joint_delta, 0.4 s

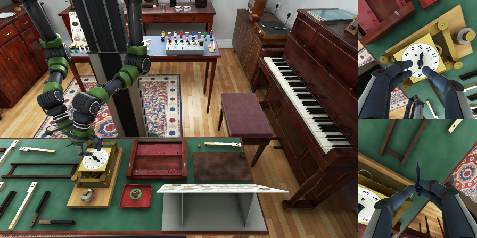R joints -16 -16 104 16 -53 153, 395 -113 917, -3 -3 -100, -80 -60 4, 8, tips 0 -12 145, 12 12 147, -12 13 146. L joints -25 1 95 7 -60 168, 485 19 966, -3 3 -100, 82 -58 -4, 18, tips 0 18 145, 12 -17 146, -12 -17 146. Torso joints 817. Base. Camera 981 401 1655, -71 0 -71, 1 100 -1

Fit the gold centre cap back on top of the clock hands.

R390634450414438650492t500507497i500493497m500493498 L653410592612460310502t500501501i500499501m500499501 B500500500
